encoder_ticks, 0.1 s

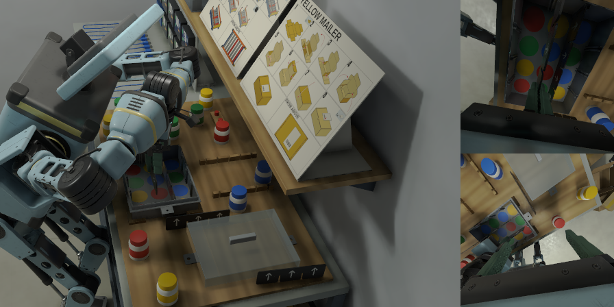R joints 156 46 -90 113 -54 104 -108, 384 -198 305, 0 0 -100, 0 -100 0, 110. L joints 129 5 -86 113 102 -91 38, 330 -49 133, 0 0 -100, 94 34 0, 2. Torso joints 387. Base. Camera 550 -1309 1208, 1 78 -62, 100 5 8
3826,2567,1023,3332,1429,3228,815,110,3518,2107,1071,3329,3207,1017,2478,2,387,0,0,2048

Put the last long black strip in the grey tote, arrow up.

3826,2567,1023,3332,1429,3228,815,110,3512,2092,1066,3329,3198,1024,2492,0,387,0,0,2048
